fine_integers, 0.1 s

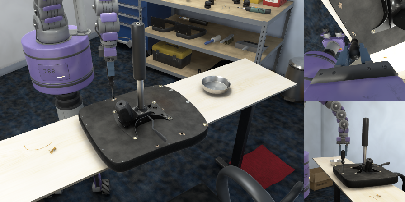R 334 303 213, 0 -4 -100, 99 13 0, 33. Base. Camera 1474 411 826, -82 5 -57, 7 100 -1
33396,30269,21330,20558,23379,-383,3280,0,0,0

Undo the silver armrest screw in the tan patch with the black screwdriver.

33223,30259,20219,17235,25969,-417,0,-12,10,1
